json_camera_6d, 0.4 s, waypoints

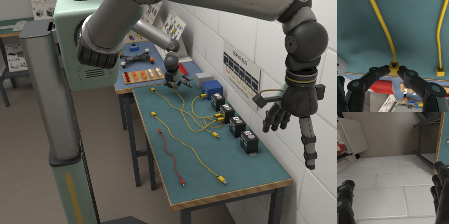R 275 67 762, 6 86 50, -23 -48 85, 126, tips 0 -75 145, 23 74 147, 0 74 147, -23 74 147. L 33 -150 1931, 7 45 89, -99 15 0, 9, tips 0 16 144, 23 -93 137, 0 -11 146, -23 -89 140. Base. Camera 888, -6 -86 -50
{"right": {"position": [0.275, 0.067, 0.762], "rotation": [-0.972, 0.164, -0.171, -0.230, -0.475, 0.849], "gripper": 0.126, "thumb": [0.000, -0.075, 0.145], "index": [0.023, 0.074, 0.147], "middle": [0.000, 0.074, 0.147], "ring": [-0.023, 0.074, 0.147]}, "left": {"position": [0.033, -0.150, 1.931], "rotation": [0.131, 0.880, -0.456, -0.989, 0.149, 0.004], "gripper": 0.009, "thumb": [0.000, 0.016, 0.144], "index": [0.023, -0.093, 0.137], "middle": [0.000, -0.011, 0.146], "ring": [-0.023, -0.089, 0.140]}, "base": [0.000, 0.000, 0.000]}

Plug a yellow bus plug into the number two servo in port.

{"right": {"position": [0.275, 0.067, 0.762], "rotation": [-0.971, 0.165, -0.170, -0.230, -0.475, 0.849], "gripper": 0.126, "thumb": [0.000, -0.075, 0.145], "index": [0.023, 0.074, 0.147], "middle": [0.000, 0.074, 0.147], "ring": [-0.023, 0.074, 0.147]}, "left": {"position": [0.056, -0.135, 1.888], "rotation": [-0.113, 0.887, -0.448, -0.962, 0.016, 0.273], "gripper": 0.000, "thumb": [0.000, 0.001, 0.138], "index": [0.023, -0.081, 0.144], "middle": [0.000, 0.014, 0.133], "ring": [-0.023, -0.080, 0.145]}, "base": [0.000, 0.000, 0.000]}
